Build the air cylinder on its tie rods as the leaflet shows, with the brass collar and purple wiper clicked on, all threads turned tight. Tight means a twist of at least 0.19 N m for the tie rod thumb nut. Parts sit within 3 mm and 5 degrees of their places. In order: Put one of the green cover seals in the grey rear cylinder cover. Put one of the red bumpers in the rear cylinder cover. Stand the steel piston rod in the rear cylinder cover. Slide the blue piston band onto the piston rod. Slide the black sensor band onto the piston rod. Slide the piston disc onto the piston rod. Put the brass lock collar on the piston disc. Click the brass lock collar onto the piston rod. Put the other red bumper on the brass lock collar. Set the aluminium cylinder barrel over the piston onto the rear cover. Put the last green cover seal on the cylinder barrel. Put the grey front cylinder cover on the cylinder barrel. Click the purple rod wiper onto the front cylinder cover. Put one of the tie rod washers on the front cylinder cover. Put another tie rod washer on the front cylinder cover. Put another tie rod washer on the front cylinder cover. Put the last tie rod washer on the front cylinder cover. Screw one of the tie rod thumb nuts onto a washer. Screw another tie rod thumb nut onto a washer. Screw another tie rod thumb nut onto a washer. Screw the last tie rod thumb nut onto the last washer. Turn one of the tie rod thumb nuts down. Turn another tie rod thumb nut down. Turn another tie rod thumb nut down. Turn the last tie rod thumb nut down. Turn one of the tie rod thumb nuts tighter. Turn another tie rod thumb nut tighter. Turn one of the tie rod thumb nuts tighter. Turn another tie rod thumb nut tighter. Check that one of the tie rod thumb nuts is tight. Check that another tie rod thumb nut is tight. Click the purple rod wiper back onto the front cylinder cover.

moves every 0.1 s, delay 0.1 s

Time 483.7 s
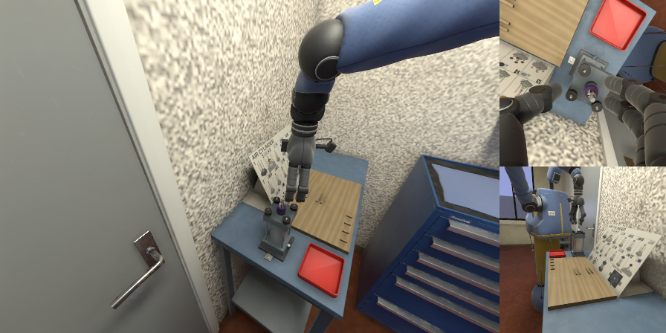C534 R536584357500600501483501401059t500459676i515539678m485543678e629467307

R460480496e471489508
R460496496m500498500e471496516
R468507497e479502517
R482508498
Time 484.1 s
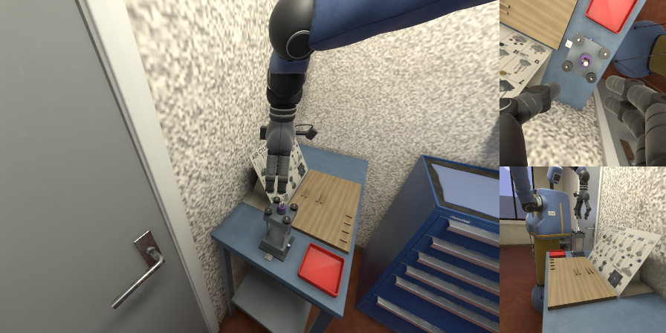C534 R521578355500600500483500401060t500458676i515540678m485541678e618461309

R493504498
R498500498
hold
hold
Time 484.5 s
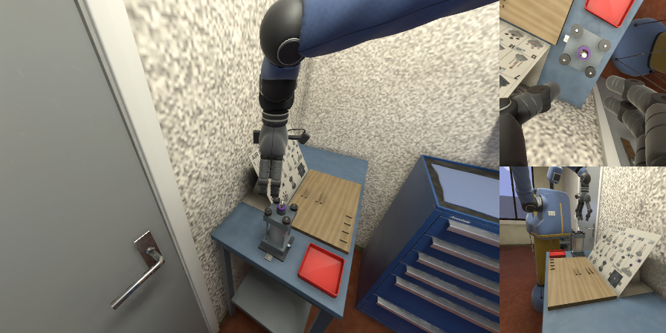C534 R518580355500600500483500401060t500458676i515540678m485541678e615461312

hold
hold
Rt500492503i500507502m500507502
Rt500476505i500522504m500522504
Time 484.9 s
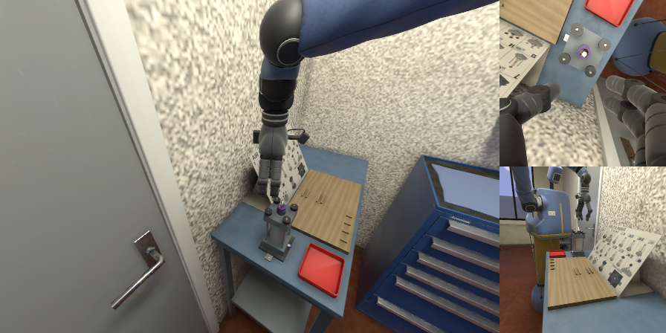C534 R518580355500600500483500401064t500456677i515542679m485542679e615461312

Rt500460502i500539502m500539502
Rt500464498i500539498m500539498
Rt500475495
Rt500488497i500513497m500513497
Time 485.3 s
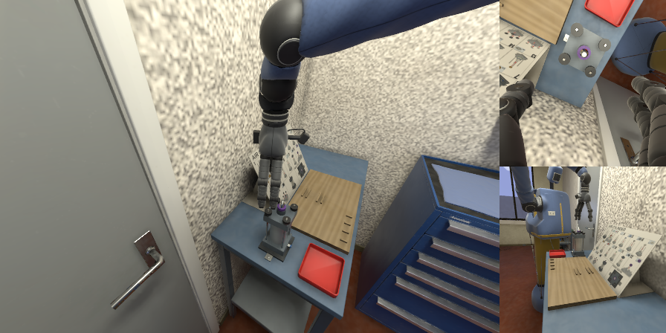C534 R518580355500600500483500401149t500414678i515585680m485585680e615461312

Rt500494498
Ri500503499
R500500499500501500500t500504500i500496500m500496500
R506504498500506500500t500512500i500489500m500488500
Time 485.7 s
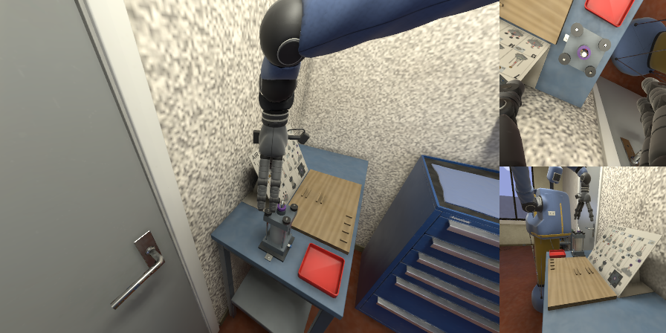C534 R518580355500600500483500401152t500409677i515590678m485590678e615461312

R513510497500513500500t500512500i500489500
R519517497500519500500t500510499i500490499m500490499
R520522497500522500500t500507499i500490499m500490499
R516522498500520500500t500506500i500489500m500489500e516516505
